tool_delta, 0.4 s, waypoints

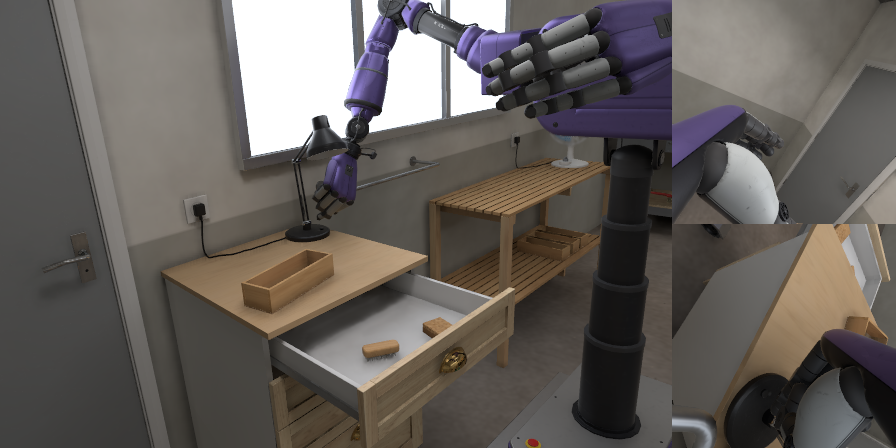R -94 505 1735, -67 70 25, 17 47 -87, 0, tips 37 77 140, 30 84 218, 11 76 130, -17 70 116, -38 68 104. L 320 31 870, -70 39 59, 67 8 74, 168, tips 26 18 216, 37 -182 218, 7 -183 219, -22 -184 213, -49 -181 180. Camera 710, -2 30 95, 100 7 0

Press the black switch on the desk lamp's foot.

R515518516t500500500i500500500m500500500r500500500l500500500 L500500500500500500500
